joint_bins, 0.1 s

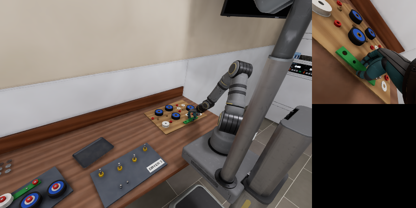R joints 60 31 26 133 -42 -14 4, 402 -149 853, 0 0 -100, 100 -2 0, 21, tips 13 23 104, 18 56 105, 3 57 105. Torso joints 586. Base. Camera -183 633 1540, 69 -51 -51, -58 -81 3

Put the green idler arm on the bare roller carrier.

137 119 143 132 124 134 138 19 128 128 128 128 128 128 128 128 128 128 128 128 128
